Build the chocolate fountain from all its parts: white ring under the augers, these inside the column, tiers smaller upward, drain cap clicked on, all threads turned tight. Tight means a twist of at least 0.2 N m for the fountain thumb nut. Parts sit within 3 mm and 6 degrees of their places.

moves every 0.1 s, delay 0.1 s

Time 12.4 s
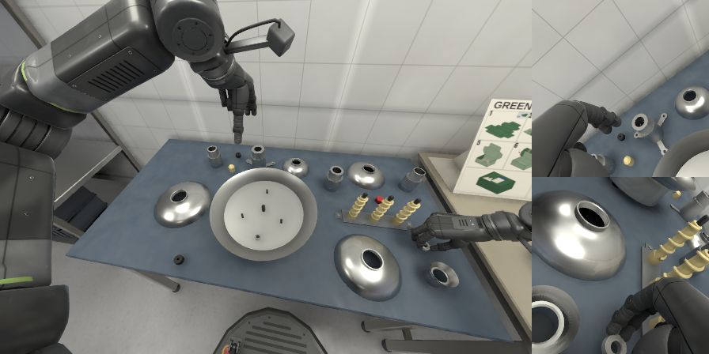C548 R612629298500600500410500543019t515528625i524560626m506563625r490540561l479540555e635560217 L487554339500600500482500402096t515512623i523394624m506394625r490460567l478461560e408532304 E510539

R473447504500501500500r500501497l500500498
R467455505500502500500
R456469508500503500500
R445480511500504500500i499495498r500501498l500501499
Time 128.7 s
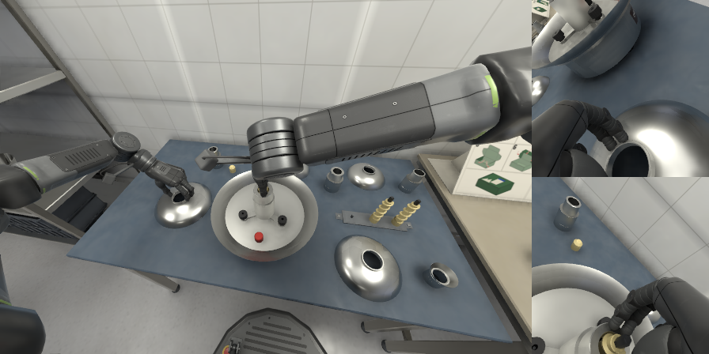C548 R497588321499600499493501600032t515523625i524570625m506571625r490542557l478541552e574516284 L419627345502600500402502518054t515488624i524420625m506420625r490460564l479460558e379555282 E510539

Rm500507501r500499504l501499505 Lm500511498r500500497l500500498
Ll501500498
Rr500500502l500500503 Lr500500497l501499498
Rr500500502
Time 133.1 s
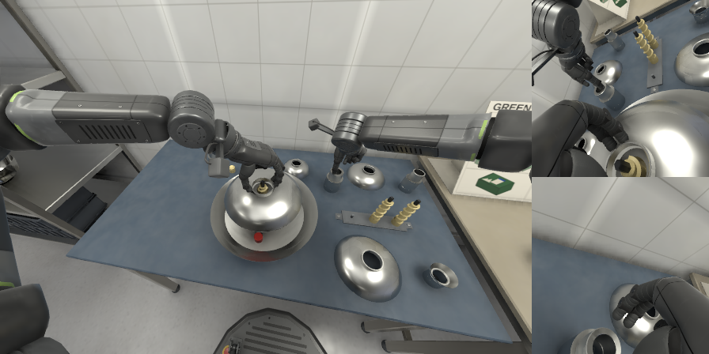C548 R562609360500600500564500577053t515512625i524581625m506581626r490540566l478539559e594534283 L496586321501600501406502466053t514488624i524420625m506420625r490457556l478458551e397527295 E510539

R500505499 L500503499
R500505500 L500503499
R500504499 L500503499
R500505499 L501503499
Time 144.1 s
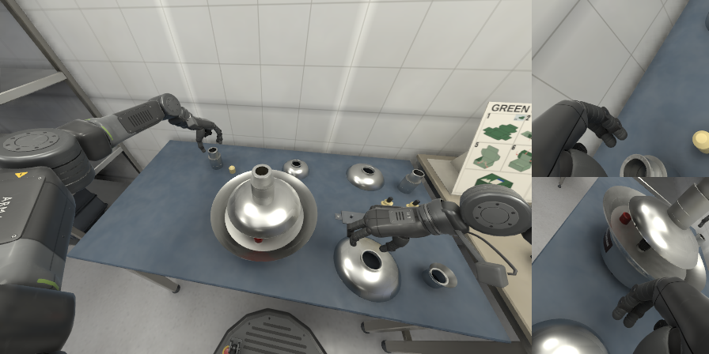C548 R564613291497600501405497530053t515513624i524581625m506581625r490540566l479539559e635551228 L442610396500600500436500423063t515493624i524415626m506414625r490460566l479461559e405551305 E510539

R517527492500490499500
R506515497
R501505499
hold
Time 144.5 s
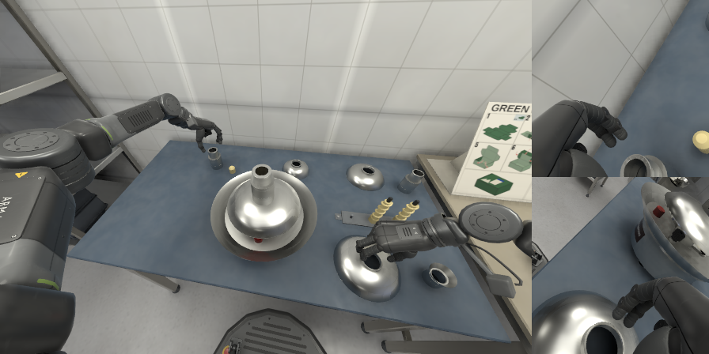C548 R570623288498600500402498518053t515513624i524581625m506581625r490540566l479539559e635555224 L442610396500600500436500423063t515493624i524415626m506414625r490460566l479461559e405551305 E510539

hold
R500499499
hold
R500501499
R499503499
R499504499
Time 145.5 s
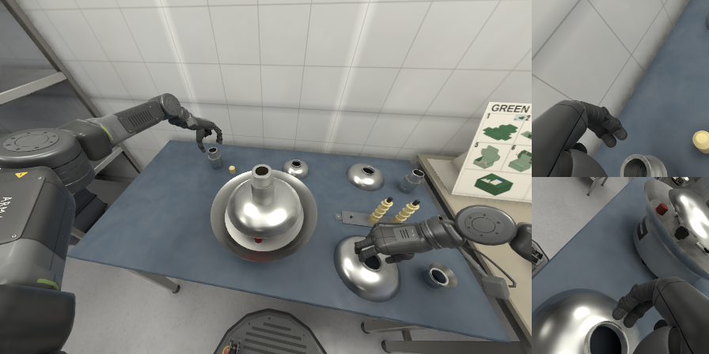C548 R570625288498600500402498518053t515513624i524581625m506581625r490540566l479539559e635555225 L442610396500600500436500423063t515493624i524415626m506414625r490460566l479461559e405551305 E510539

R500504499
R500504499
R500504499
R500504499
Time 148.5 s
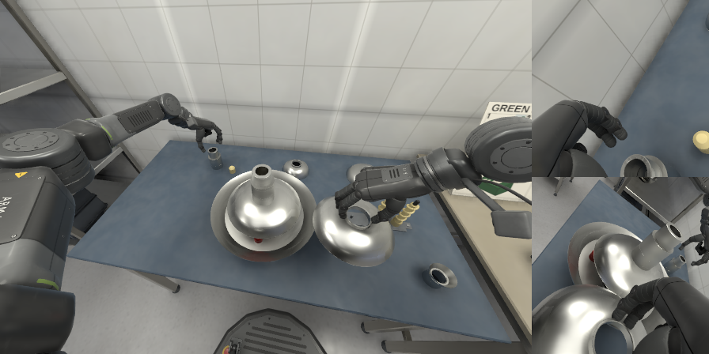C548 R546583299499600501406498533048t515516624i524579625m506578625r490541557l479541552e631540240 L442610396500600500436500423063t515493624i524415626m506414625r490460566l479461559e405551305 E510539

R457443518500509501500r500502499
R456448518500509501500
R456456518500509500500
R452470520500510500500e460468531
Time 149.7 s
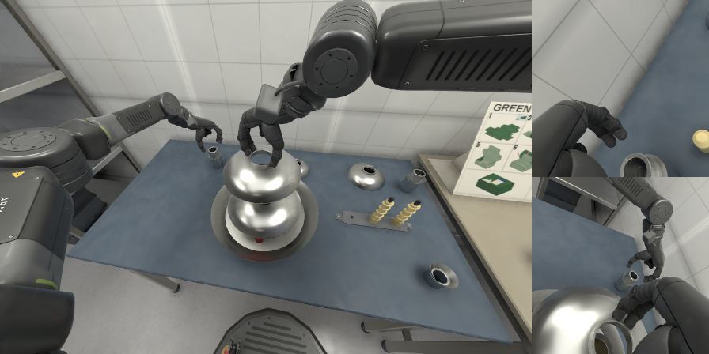C548 R497563320499600501423499564048t515516624i524579625m506578625r490543556l478542551e589509273 L442610396500600500436500423063t515493624i524415626m506414625r490460566l479461559e405550305 E510539

R501510499
hold
hold
hold
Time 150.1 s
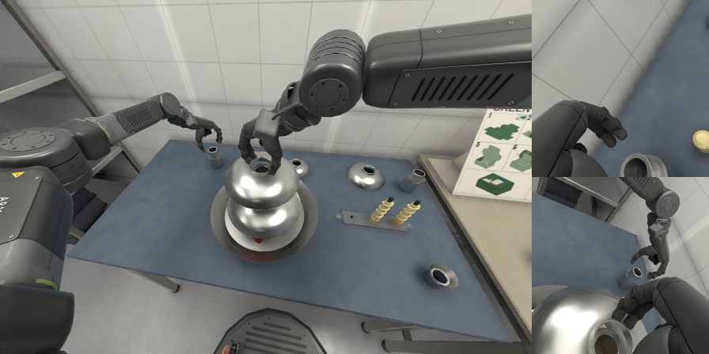C548 R497568321499600501424498564048t515516624i524579625m506578625r490543556l478542551e589510275 L442610396500600500436500423063t515493624i524415626m506414625r490460566l479461559e405550305 E510539

R502499499
R502500499
R503502499
R502503499
R501504499
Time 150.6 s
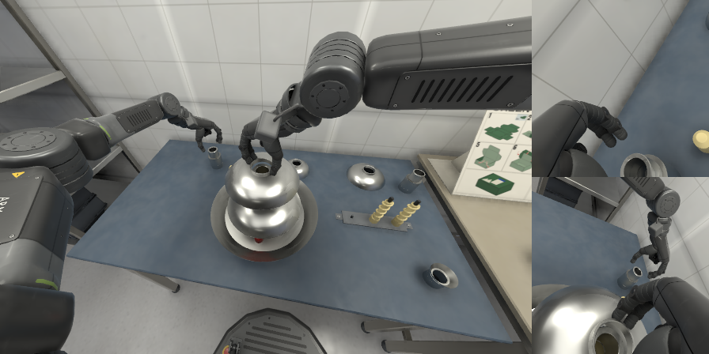C548 R497569321499600501423498564048t515516624i524579625m506578625r490543556l478542551e589511275 L442610396500600500436500423063t515493624i524415626m506414625r490460566l479461559e405550305 E510539

R501503499
R501503498
R501503499
R501504499
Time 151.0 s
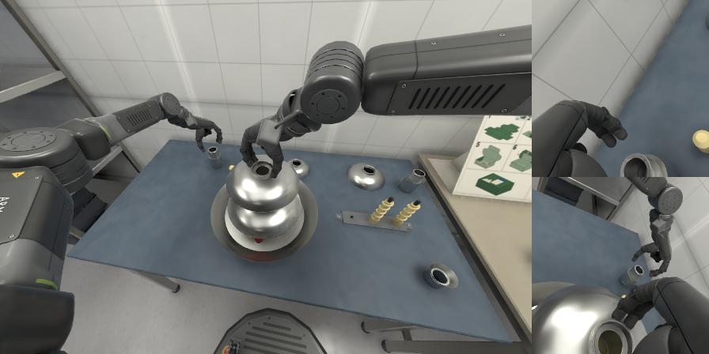C548 R497571321499600501423498564048t515516624i524579625m506578625r490543556l478542551e589512275 L442610396500600500436500423063t515493624i524415626m506414625r490460566l479461559e405550305 E510539

R501504499
R501504498
R501504498e498498500
R501504498e498498500
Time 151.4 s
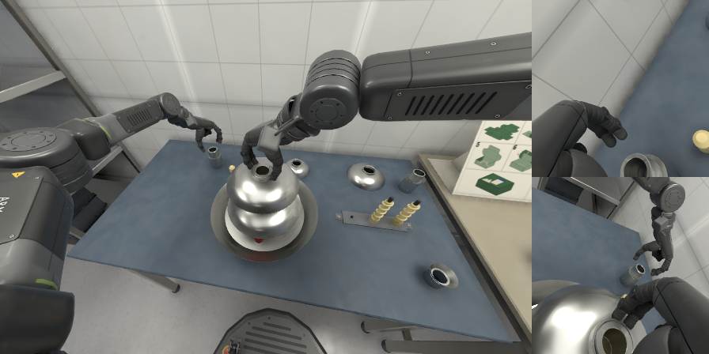C548 R497573321499600501423498564048t515516624i524579625m506578625r490543556l478542551e589512276 L442610396500600500436500423063t515493624i524415626m506414625r490460566l479461559e405550305 E510539

R501503499
R501503499
R501503499
R501504498
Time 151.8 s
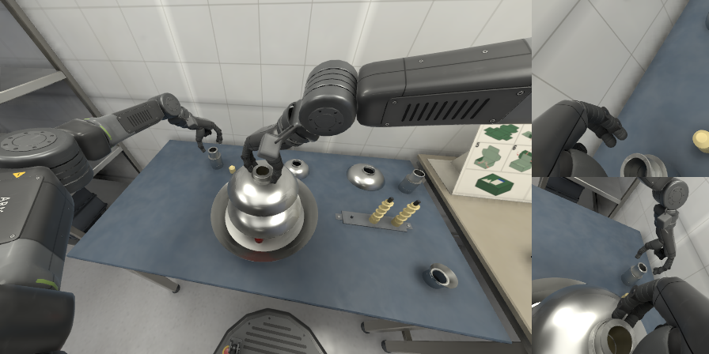C548 R497575321499600501423498564048t515516624i524579625m506578625r490543556l478542551e589512276 L442610396500600500436500423063t515493624i524415626m506414625r490460566l479461559e405550305 E510539

R500504498
R500504499
R501503499
R501503499
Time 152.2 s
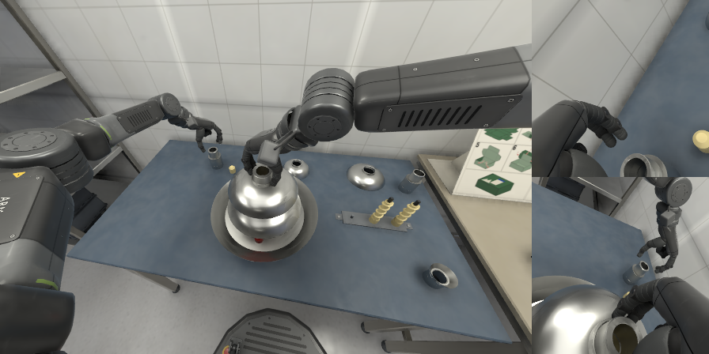C548 R497578321499600501423498564048t515516624i524579625m506578625r490543556l478542551e589513276 L442610396500600500436500423063t515493624i524415626m506414625r490460566l479461559e405550305 E510539

R501504499
R501504499
hold
R501498499
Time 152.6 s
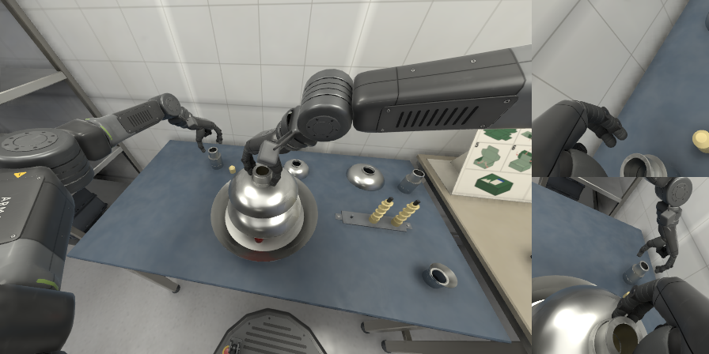C548 R497578321499600501423498564048t515516624i524579625m506578625r490543556l478542551e588513277 L442610396500600500436500423063t515493624i524415626m506414625r490460566l479461559e405550305 E510539

hold
hold
hold
hold
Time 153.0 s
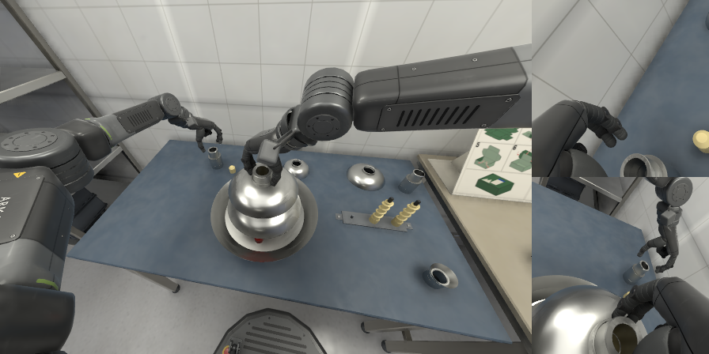C548 R497578321499600501423499564048t515516624i524579625m506578625r490543556l478542551e588513277 L442610396500600500436500423063t515493624i524415626m506414625r490460566l479461559e405550305 E510539

Rt500520496m501490498
R501499499t500510499i499495500m501495499
Rt501500500i500500501m499500500
R501498499t500499500i500501500m499501500
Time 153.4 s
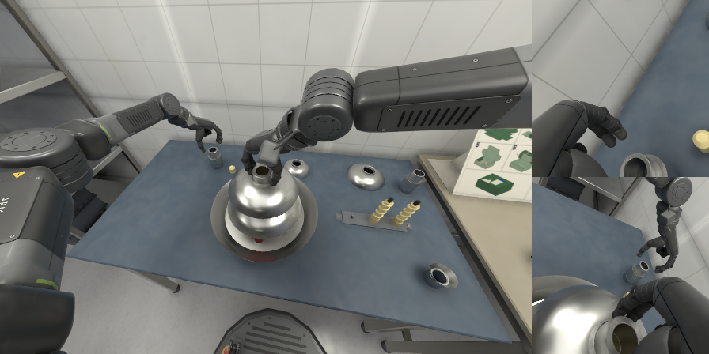C548 R497578321499600501423498564049t514516624i524579626m507579625r490543556l478542551e589513277 L442610396500600500436500423063t515493624i524415626m506414625r490460566l479461559e405550305 E510539

R501497498t500499500i500502500m499501500
R501491498t500498500i500502499m500502500
R501480498t500498500i500503500m500503500
R504472499501501500500t500496500r500499501l500499501
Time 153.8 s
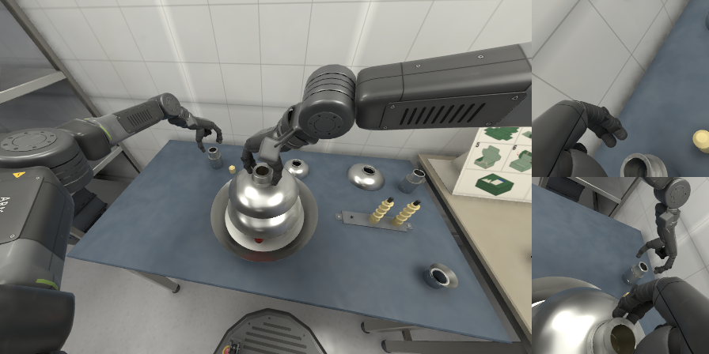C548 R497575321499600501423498564053t515513625i524582625m506581625r490543556l478542551e589513276 L442610396500600500436500423063t515493624i524415626m506414625r490460566l479461559e405550305 E510539

R510470499501502500500i500501500r500499502l500499504
R523478499500505500500t500498500r500498506l500499503e515493486
R539489500499509500500m501500500r500499504l501499506e526496480
R553502500499513500500r500499507l501499504e534500475
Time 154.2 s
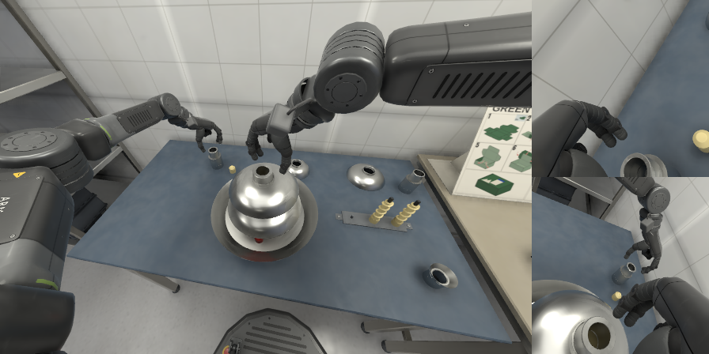C548 R503566321499600502427498568058t514510625i524583625m506583625r490541560l478540554e592510272 L442610396500600500436500423063t515493624i524415626m506414625r490460566l479461559e405550305 E510539

R560513500500515500500r500499505l501499504e538507474
R564519500500516500500r500499503e539512472
R564523500499515500500t501501500r500500502e537515472
R564524500499515500500r500500501
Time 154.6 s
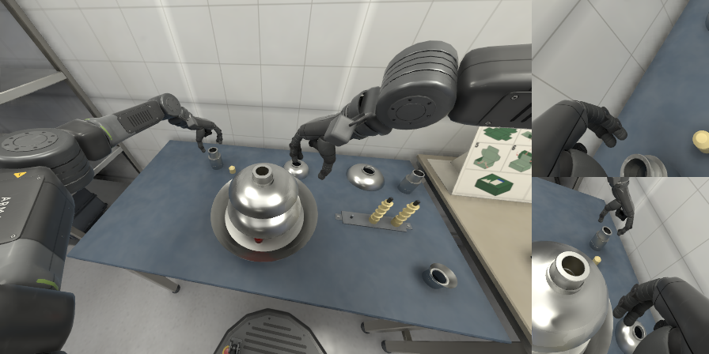C548 R527571321499600502442498582058t514510625i524583625m507583625r490540565l479539559e607512262 L442610396500600500436500423063t515493624i524415626m506414625r490460566l479461559e405550305 E510539

R564523500500515499500
R565524500500516499500
R564524501500516499500e526521470
R564524501499516499500e523520470
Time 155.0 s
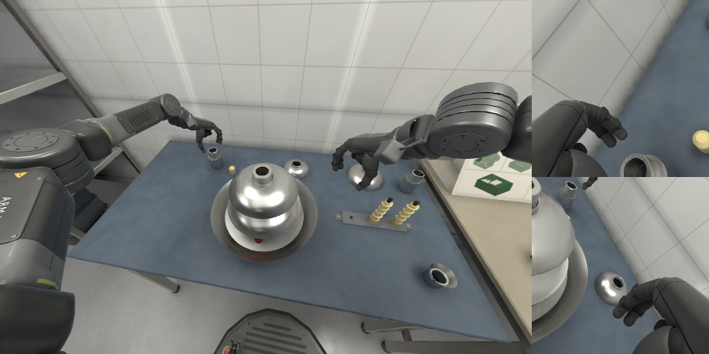C548 R552581322499600501461498592057t515511625i524583625m507583625r490540566l479539559e621521249 L442610396500600500436500423063t515493624i524415626m506414625r490460566l479461559e405551305 E510539

R563523501500516499500
R560523500500515499500e520530473
R557523500500514499500
R547522500500511500500
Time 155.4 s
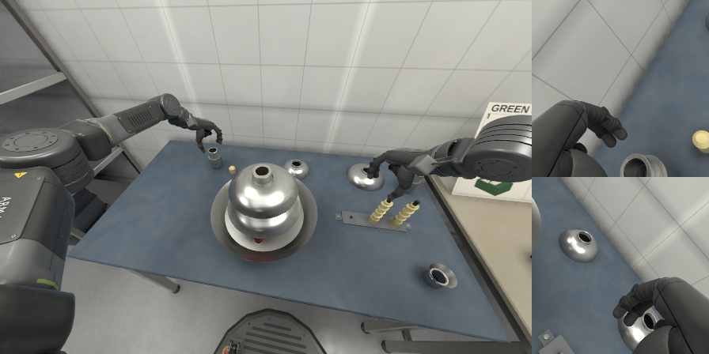C548 R577591322500600501481499598057t515511625i524583625m507583625r490540566l479539559e630531237 L442610396500600500436500423063t515493624i524415626m506414625r490460566l479461559e405551305 E510539

R531521500500508500500
R514516499
hold
R500500500500500499500
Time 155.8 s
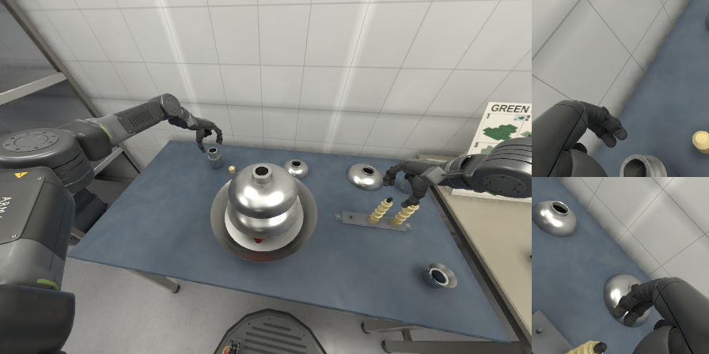C548 R588599322499600501491499600057t515511625i524583625m507583625r490540566l479539559e633538232 L442610396500600500436500423063t515493624i524415626m506414625r490460566l479461559e404551305 E510539

hold
hold
R500499499
hold
R499499499
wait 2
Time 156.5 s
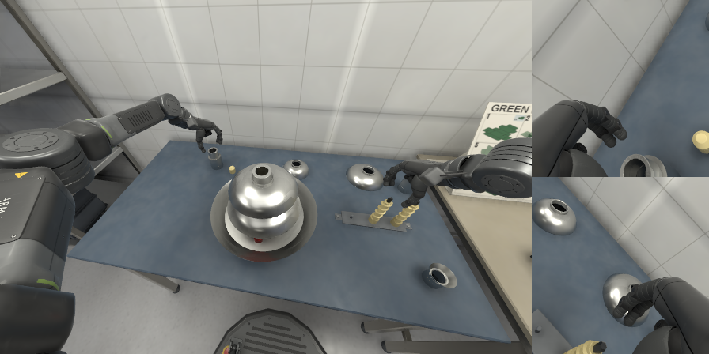C548 R588599322500600500491500600057t515511625i524583625m507583625r490540566l479539559e633538232 L442610396500600500436500423063t515493624i524415626m506414625r490460566l479461559e405551305 E510539

hold
R498511499t500502500i500497500m500497500
R498522500t500508500i500492500m500491500e501511506
R498529499t500501500i500499500m500498500e501513508
R500525500t500507499i500497500m500497499r500500499e499511506
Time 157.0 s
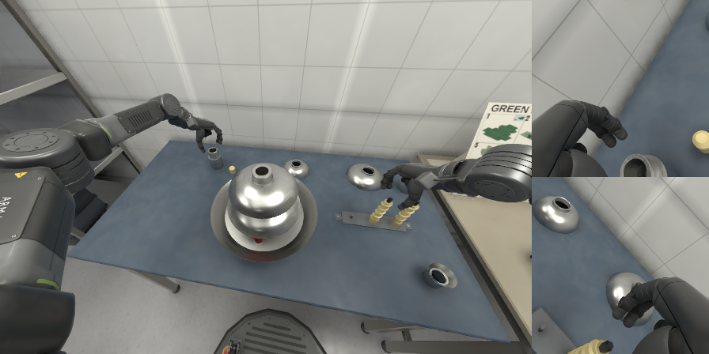C548 R588604322500600500491500600052t515513625i524580625m507579625r490540566l479539559e633539233 L442610396500600500436500423063t515493624i524415626m506414625r490460566l479461559e405551305 E510539

R500515499t500501500i500498500m500497500r499500500
Rt500504500i500495500m500495500r500500501
Rt500504500i500495500m500496500r500500501
Ri500495500m500497500
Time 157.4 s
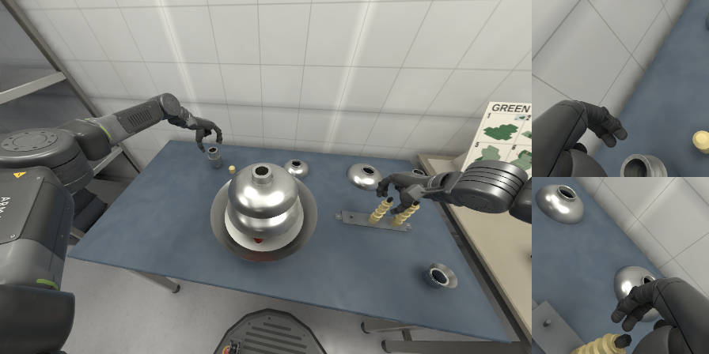C548 R588611322500600500491500600043t515517624i524576625m507575625r490540566l479539559e633542234 L442610396500600500436500423063t515493624i524415626m506414625r490460566l479461559e404550305 E510539

Rt500504500i500498500r500500499
Rt500511498i499495499m500494499r500500497l500500498
Rt500503500i500495500m500495500r500500499l500500501
Rt500503500m500495500r500500501l500500501
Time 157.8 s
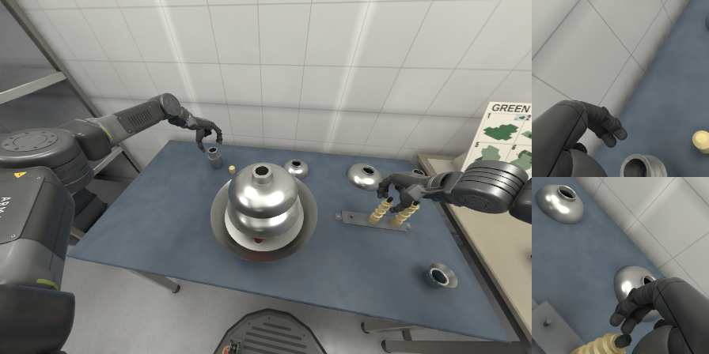C548 R588611322500600500491500600032t515524624i524571625m507571625r490540565l479539559e633542234 L442610396500600500436500423063t515493624i524415626m506414625r490460566l479461559e404550305 E510539

Rt500501501i500497501m500496501
Ri500495500m500495500
Rt500503500i500494500m500495500
Rt500501500i500494500m500499500
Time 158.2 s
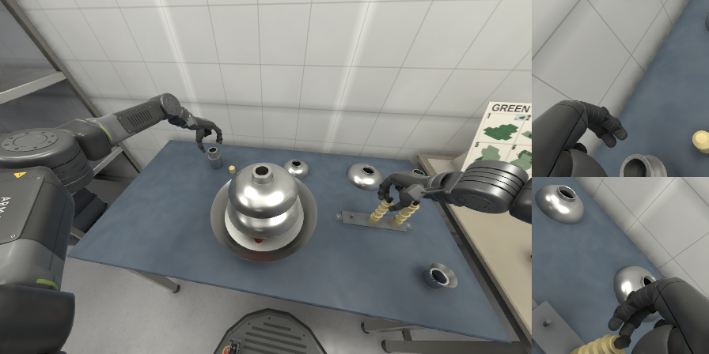C548 R588611322500600500491500600023t515527624i524566626m507565626r490540566l479539560e633542234 L442610396500600500436500423063t515493624i524415626m506414625r490460566l479461559e404550305 E510539

Rt499500500i500494500
Rt500503499i500499499m500498499
Rt500508498i499498498m500496498r500500498l500500499
Rt501509498r500500497l501500497
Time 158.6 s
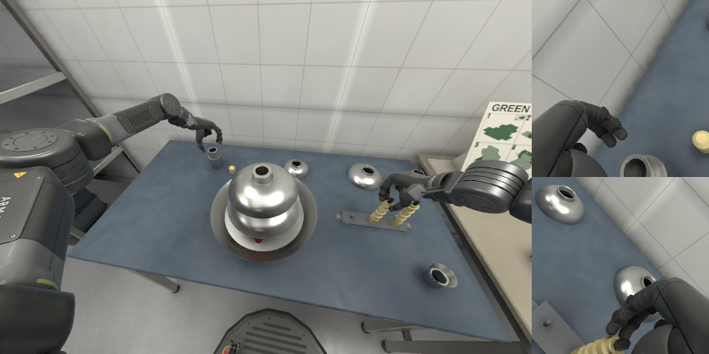C548 R588611322500600500491500600021t515526625i524561626m507564625r490540566l479539560e633542234 L442610396500600500436500423063t515493624i524415626m506414625r490460566l479461559e404550305 E510539

R499490499i499497499m500496499
R497476499t501508498i500496499r500500497l501501497
R487463499r500500497l501500497
R473458499m499495498r500500497l500500498
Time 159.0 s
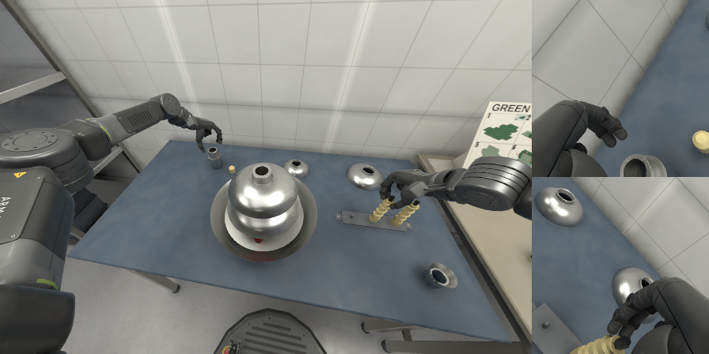C548 R587607322500600500491500600020t515528624i524562625m507563625r490540563l479539557e633541234 L442610396500600500436500423063t515493624i524415626m506414625r490460566l479461559e404550305 E510539

R458456498t501509498i499495499r500500497l500500498e489476520
R448455499t501510498m499494498r500501497l500500498e484469527
R444455498t501511498i499494499m500494498l500501498e479467531
R443454498t501511497r500501498l500501498e475467532
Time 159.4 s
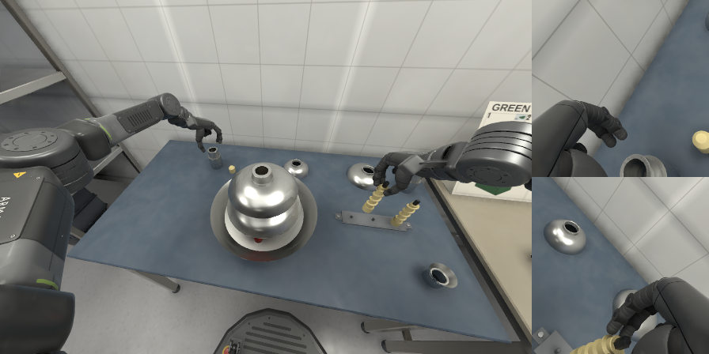C548 R573590322500600501491499600019t516528624i524562625m506563625r490540559l479540554e629533240 L442610396500600500436500423063t515493624i524415626m506414625r490460566l479461559e404550305 E510539

R444454497e471463529
R444455497
R444455498500501501500r499501499l500501499
R443455498
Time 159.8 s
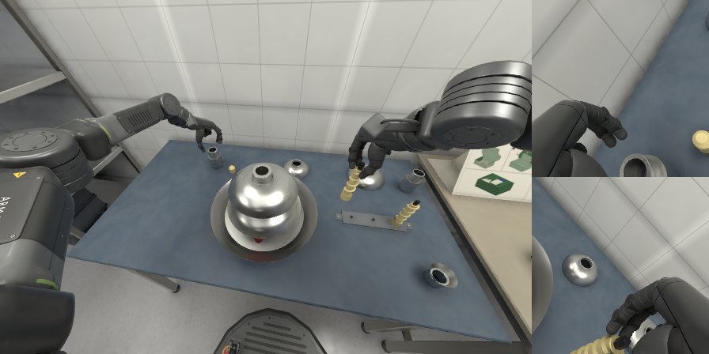C548 R551572322501600501491499600019t516529624i524561626m506563625r490541557l478541552e618518252 L442610396500600500436500423063t515493624i524415626m506414625r490460566l479461559e405550305 E510539

R445455498e457466521
R445455497r500501499e453466517
R444455497500500500500e451469515
R443457497e449474514
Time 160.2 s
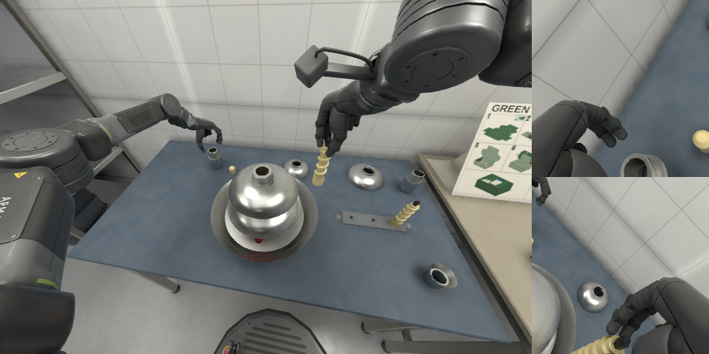C548 R528555322500600500492500600019t516529624i524561626m506563625r490542556l478541551e601505260 L442610396500600500436500423063t515493624i524415626m506414625r490460566l479461559e405550305 E510539

R443465498e448478513
R445478498e450485512
R456492498e459492511
R471504498e473498509
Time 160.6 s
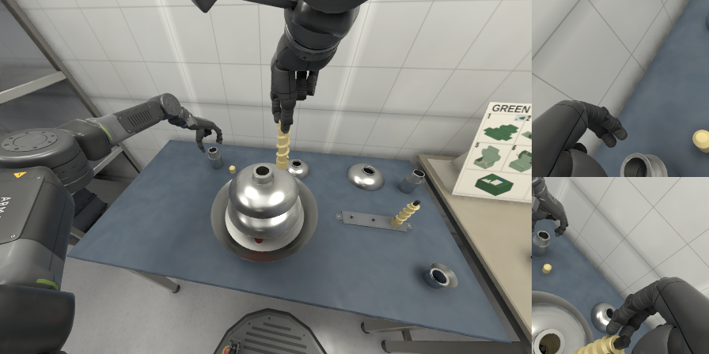C548 R505541321500600500492500600019t516529624i524561626m506563625r490542556l478542551e581495266 L442610396500600500436500423063t515493624i524415626m506414625r490460566l479461559e405550305 E510539

R486508498e486500506
R495505498
hold
R501499499
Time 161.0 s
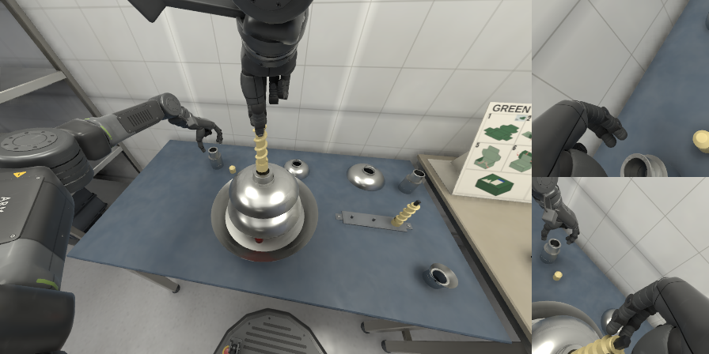C548 R496543321500600500492500600019t516529624i524561626m506563625r490542556l478542551e574494268 L443610396500600500436500423063t515493624i524415626m506414625r490460566l479461559e405550305 E510539

hold
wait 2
R502498499
hold
hold
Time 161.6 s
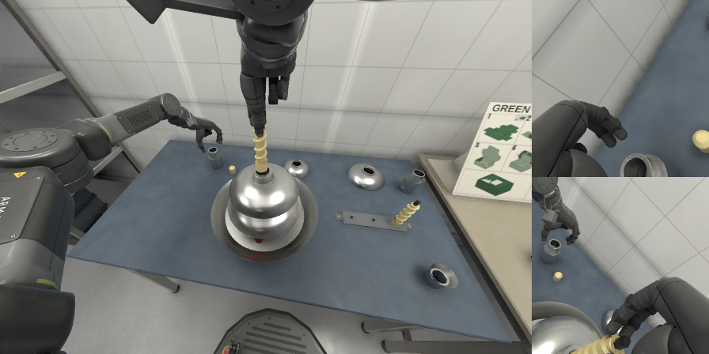C548 R496543321500600500492500600019t516529624i524561626m506563625r490542556l478542551e574495268 L442610396500600500436500423063t515493624i524415626m506414625r490460566l479461559e405550305 E510539

R502499498 Lm500501500
R502500499500499500500 L500499499t500495500i500504500m500505500
R502502500500498500500 L500500499
R502503501500498500500 L501501499t500495500i500504500m500505500
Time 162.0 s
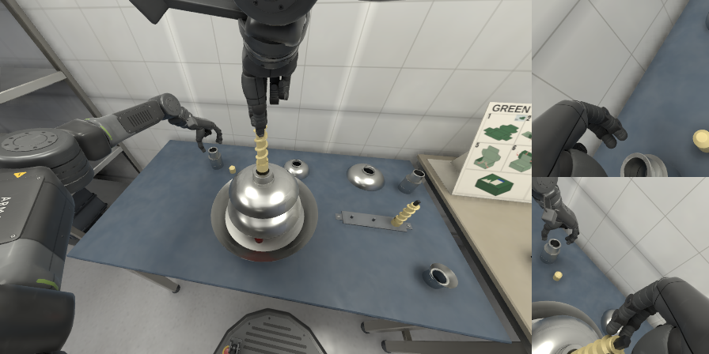C548 R497543321500600500491500600019t516529624i524561626m506563625r490542556l478542551e574495268 L442610396500600500436500423059t515490624i524417626m506417625r490460566l479461559e405550305 E510539

R502504500500498500500 L501502499t500496500i500504500m500503500
R502504499 L501502499t501496500i500502500
R501504499 L500502499t501489499i500505499m500505499r500499498l500499498
R501504499 L501501499t500499500i500501500m500501500r500500501l500499500
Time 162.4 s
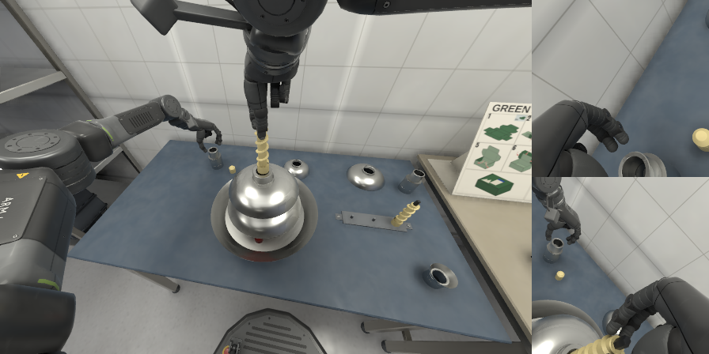C548 R497545322500600500489500599019t516529624i524561626m506563625r490542556l478542551e575496269 L442612396500600500436500423049t515485624i524421626m506421625r490460566l479461559e405551305 E510539

R501505499 L501502499r500500501l500500501
R501505498 L501502499
R501505499 L500502498
R501504499 L500501499
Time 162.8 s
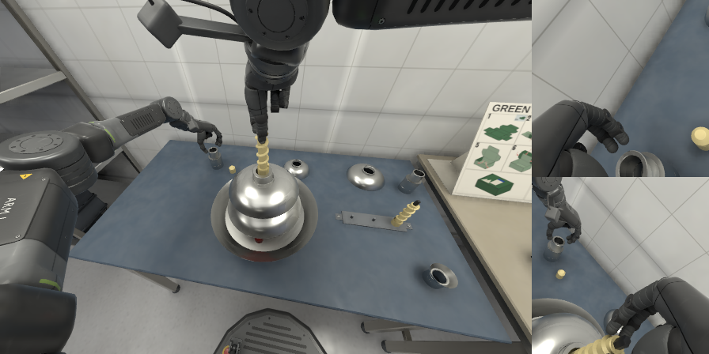C548 R497548322500600500489500599019t516529624i524561626m506563625r490542556l478542551e575497269 L442613396500600500436500423048t515484624i524422626m506422625r490460566l479461560e405552305 E510539

R501504499 L500501499
R501504498 L501501499
R501505498 L501501498
R501505498 L501502498
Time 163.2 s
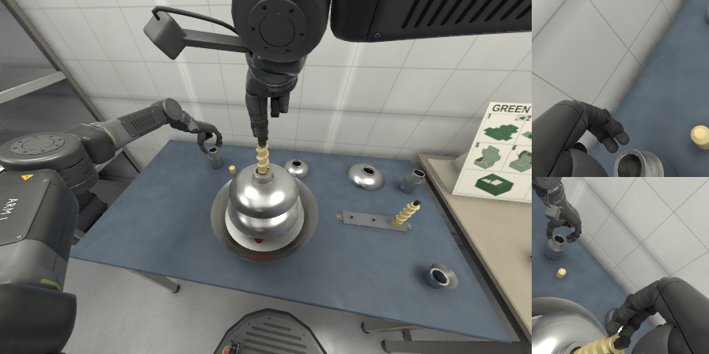C548 R497550322500600500489500599019t516529624i524561626m506563625r490542556l478542551e576497270 L442614396500600500436500423048t515484624i524422626m506422625r490460566l479461560e406553305 E510539

R501504499 L501502499
R501504499 L501502499
R501504499 L501501499
R501504498 L500502498
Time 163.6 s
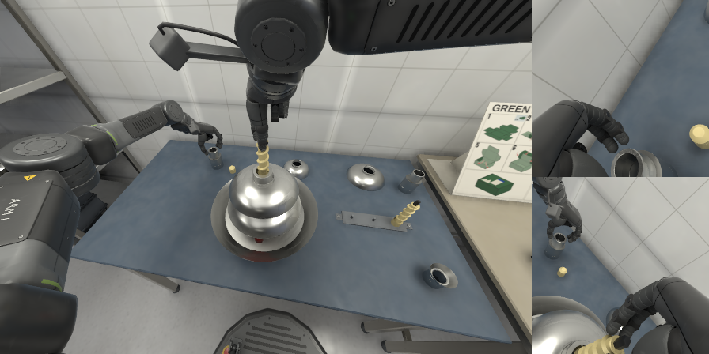C548 R497552322500600500489500599019t516529624i524561626m506563625r490542556l478542551e576498271 L442616396500600500436500423048t515484624i524422626m506422625r490460566l479461560e406553305 E510539

R501504498 L500501499
R500505499i498494498r500501500 L501502498
R501505499 L501501499
R501504499 L501502499500500501500
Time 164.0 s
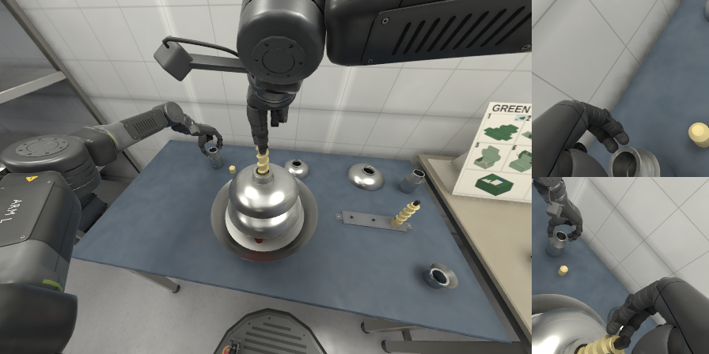C548 R497555322500600500489500599019t516529624i523561626m506563625r490543556l478542551e576499271 L442617396500600500436500423048t515484624i524422626m506422625r490460566l479461560e406554305 E510539

R501504499 L501501499
R501504499e497499500 L501502498
R501505498 L501502498
R501504498 L500502499
